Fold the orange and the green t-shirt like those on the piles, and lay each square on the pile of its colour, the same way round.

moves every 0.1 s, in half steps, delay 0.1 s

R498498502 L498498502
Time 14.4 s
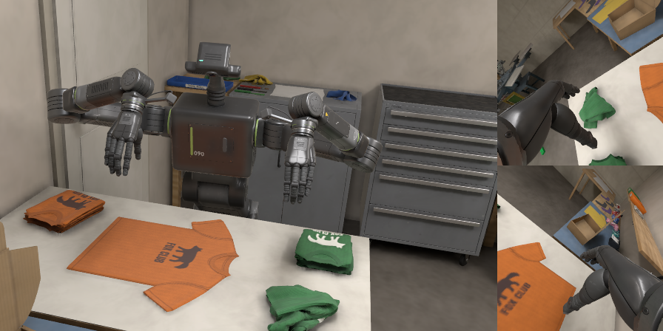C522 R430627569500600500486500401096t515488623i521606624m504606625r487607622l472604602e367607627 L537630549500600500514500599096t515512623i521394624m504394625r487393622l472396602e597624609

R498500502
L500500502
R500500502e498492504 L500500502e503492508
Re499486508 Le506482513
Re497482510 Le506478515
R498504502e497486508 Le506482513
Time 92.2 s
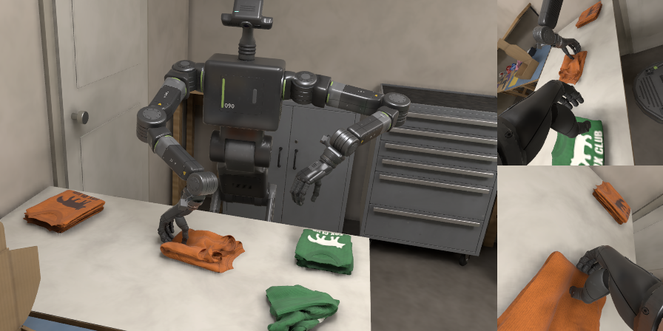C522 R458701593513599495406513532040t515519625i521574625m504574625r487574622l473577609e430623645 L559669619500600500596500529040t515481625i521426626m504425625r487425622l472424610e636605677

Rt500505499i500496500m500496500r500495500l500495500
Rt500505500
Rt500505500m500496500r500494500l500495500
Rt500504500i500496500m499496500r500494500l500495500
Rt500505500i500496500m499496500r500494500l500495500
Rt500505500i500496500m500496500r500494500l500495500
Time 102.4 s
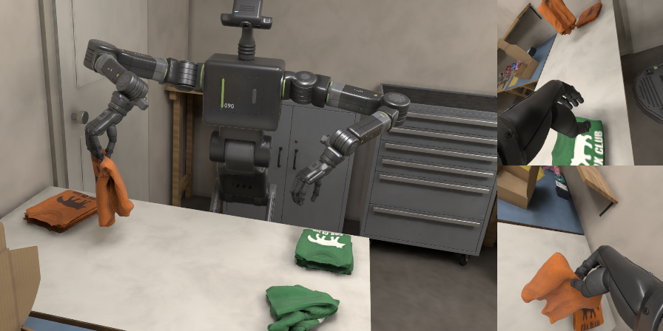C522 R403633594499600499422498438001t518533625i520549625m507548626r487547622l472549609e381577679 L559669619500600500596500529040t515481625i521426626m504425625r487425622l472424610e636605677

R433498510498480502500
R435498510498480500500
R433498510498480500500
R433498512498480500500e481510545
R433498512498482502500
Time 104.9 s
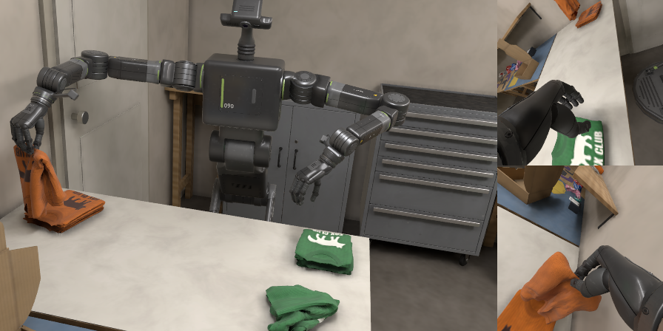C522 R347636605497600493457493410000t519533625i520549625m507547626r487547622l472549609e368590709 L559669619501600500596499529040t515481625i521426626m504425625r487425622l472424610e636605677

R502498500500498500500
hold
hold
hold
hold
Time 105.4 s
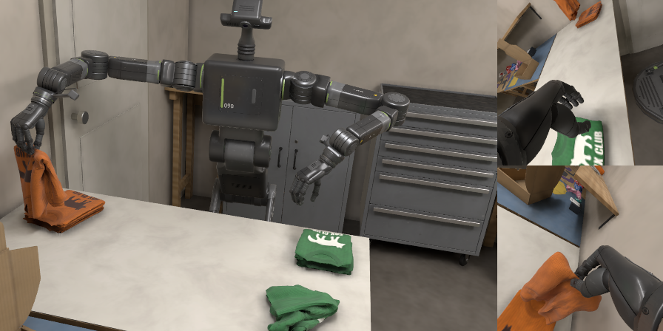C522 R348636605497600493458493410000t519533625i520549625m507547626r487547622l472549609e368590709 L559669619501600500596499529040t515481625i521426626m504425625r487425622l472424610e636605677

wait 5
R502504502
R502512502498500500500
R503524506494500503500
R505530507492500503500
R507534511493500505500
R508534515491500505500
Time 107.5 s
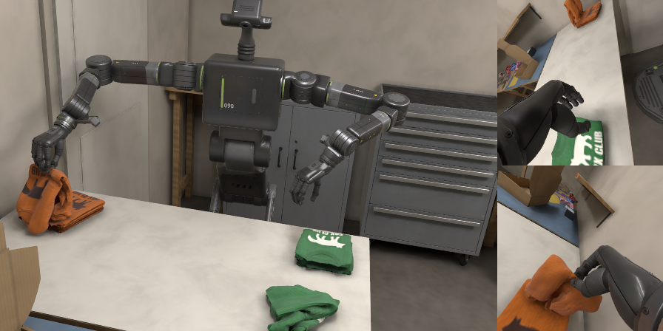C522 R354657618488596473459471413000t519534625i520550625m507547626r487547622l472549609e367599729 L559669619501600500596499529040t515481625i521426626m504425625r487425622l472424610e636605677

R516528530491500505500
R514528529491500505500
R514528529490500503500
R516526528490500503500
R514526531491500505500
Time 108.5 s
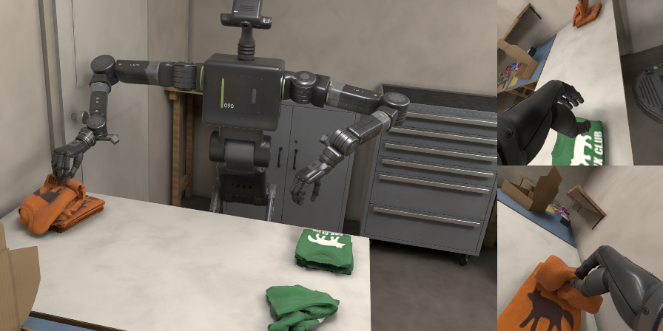C522 R361671634480588457463453420000t519534625i520550625m507547626r487547622l472549609e369602741 L559669619501600500596499529040t515481625i521426626m504425625r487425622l472424610e636605677

R514526531493500505500e500494500
R516526528493500505500e497494494
R516524528492500503500e497494492
R516526530492500503500e495494489
R516524530491500505500e496496484
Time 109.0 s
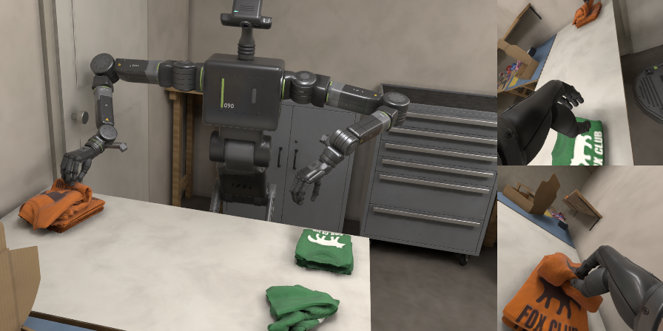C522 R365678641477584451464445424000t519534625i520550625m507547626r487547622l472549609e369600741 L559669619501600500596499529040t515481625i521426626m504425625r487425622l472424610e636605677

R516522530491500505500e494500481
R516520530492500503500e494500483
R516520532494498503500e496500482
R516518530494500503500e496502484
R513514527496500502500e496504484
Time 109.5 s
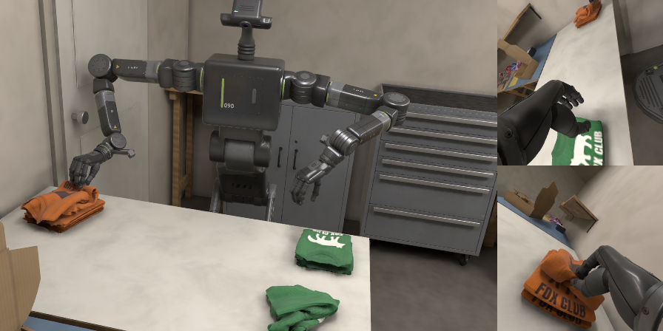C522 R369684650474579444467438429000t519534625i520550625m507547626r487547622l472549609e368599737 L559669619501600500596500529040t515481625i521426626m504425625r487425622l472424610e636605677

R510510519e499504488
R506506513498500502500e499502492
Re499504494
hold
hold
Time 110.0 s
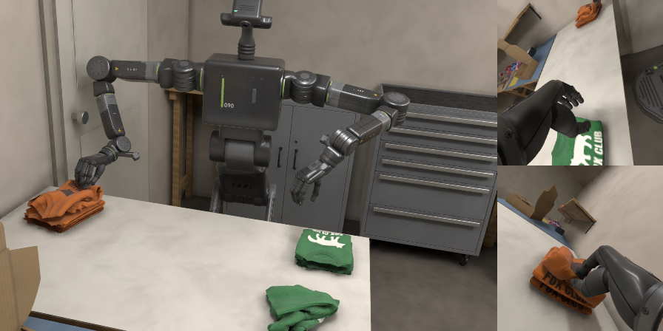C522 R371686654473577442468436430000t519534625i520550625m507547626r487547622l472549609e368600734 L559669619501600500596499529040t515481625i521426626m504425625r487425622l472424610e636605677

hold
hold
R500500498
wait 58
Rt499527489i499488495m498495496r500505500l499505501
Rt497508496i501506500m497509499r500510500l499512501
Rt496493499i501516500m499516500r499518500l499518501
Rt496488500i501518499m499519500r500514500l501518499
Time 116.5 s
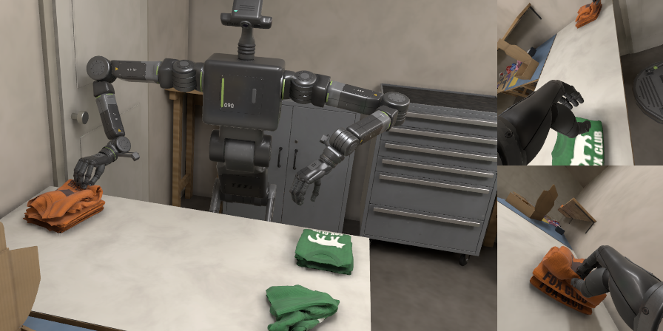C522 R371686654473577442468436430002t518536623i520554626m504553625r487553622l471556610e368600734 L559669619501600500596500529040t515481625i521426626m504425625r487425622l472424610e636605677

R500500498t497485501i501517498m500517499r501508499
Rt499493501i500508500m499509500r501507500
Ri500501500m500502500
Ri500498501
Rt500501500
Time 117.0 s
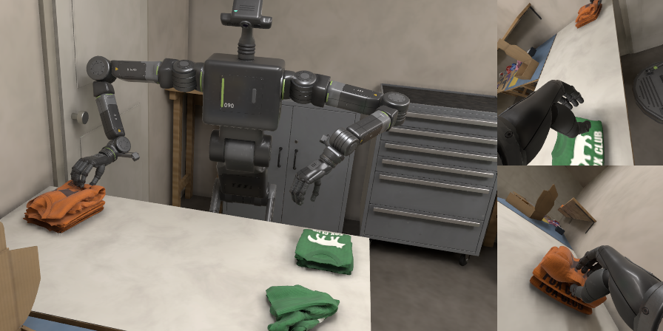C522 R371686654473577442468436430032t515523624i521570625m504570625r488569622l472571609e368600734 L559669619501600500596500529040t515481625i521426626m504425625r487425622l472424610e636605677

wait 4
R502498500
R505496505502500498500
R505494511504500498500
R508488517508500497500e504482520 Le502500500
R511484523509500495500
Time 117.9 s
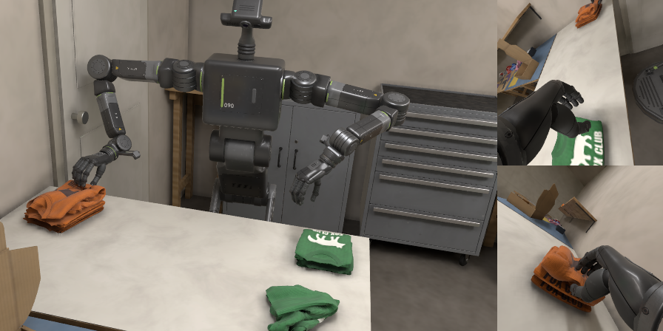C522 R371686656474578443467438429031t515524624i521569626m504569625r488569622l472571609e368599736 L559669619501600500596499529040t515481625i521426626m504425625r487425622l472424610e636605677

R513480527513500494500
R513474525513500494500
R508466513515498492500
R500460502517498492500
R495456493515496494500
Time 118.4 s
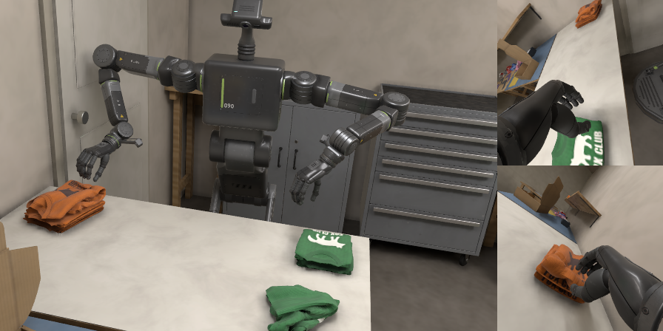C522 R374679662479586453464449422031t515524624i521569626m504569625r488569622l472571609e371591746 L559669619501600500596500529040t515481625i521426626m504425625r487425622l472424610e636605677

R495458489513496494500
R494458485513496494500
R494458483513496494500
R494460483513496494500
R494460481513496494500
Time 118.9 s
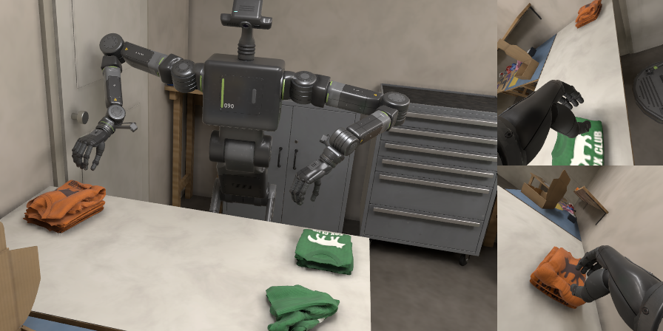C522 R373669659485592464464461415031t515524624i521569626m504569625r488569622l472571609e375582754 L559669619501600500596500529040t515481625i521426626m504425625r487425622l472424610e636605677

R495462474513496494500
R496464470511496495500
R498470468511496495500
R502472466512496497500
R503474461512496497500e495474462
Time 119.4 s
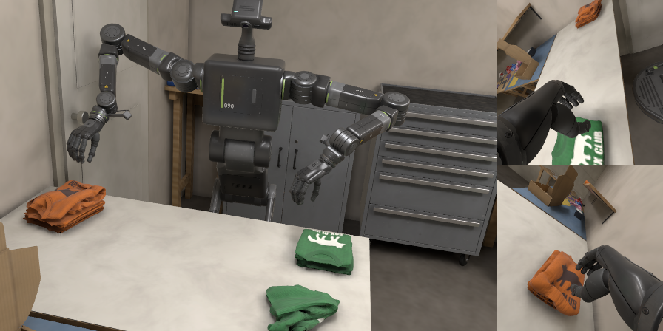C522 R372660653491596475466473410031t515524624i521569626m504569625r488569622l472571609e376573749 L559669619501600500596499529040t515481625i521426626m504425625r487425622l472424610e636605677

R503476459510496497500e495476460
R504480463507496495500
R504486467508496497500
R503490473506498497500
R504492481
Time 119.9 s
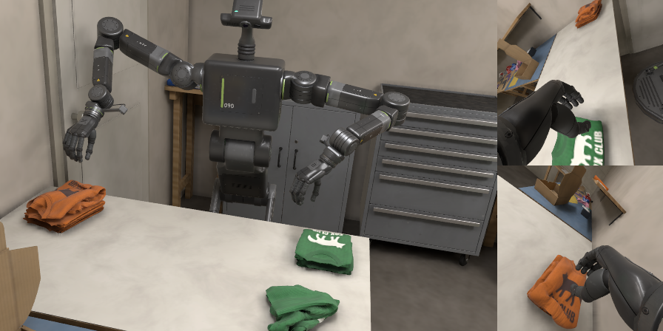C522 R373655645494598483469482407031t515524624i521569626m504569625r488569622l472571609e375566739 L559669619501600500596499529040t515481625i521426626m504425625r487425622l472424610e636605677

R503494490502500500500
hold
hold
hold
Rt512506500i500510501m500504501r500501500
Rt538523493i502531498m499518504r499512502l499504500
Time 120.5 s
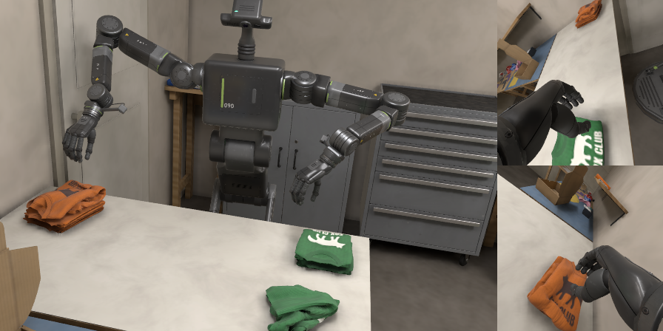C522 R374655643495599484469483406031t515524624i521569626m504569625r488569622l472571609e375564735 L559669619501600500596500529040t515481625i521426626m504425625r487425622l472424610e636605677

Rt550543479i504557485m499552499r497537500l495516498
Rt540557463i504557477m500569484r496554491l491532492
Rt506561455i503538478m501561474r496560476l490539483
Rt490542467i502517487m501534478r497539477l493532482
Rt487520485i501508492
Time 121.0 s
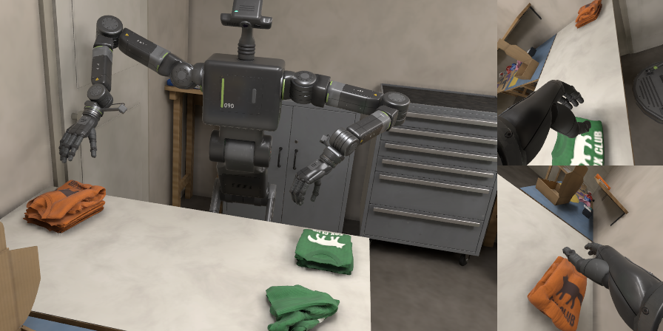C522 R374655643495599484469483406039t572582590i525634607m504638615r484624615l464602602e375564735 L559669619501600500596500529040t515481625i521426626m504425625r487425622l472424610e636605677

Rt491506497i501506494m500505495r500505494l499508493
R500500498t496502500r500503496l499505494
R499508494496500500500m500502498
R497522490490502503500i500501499
R494536485487506506500
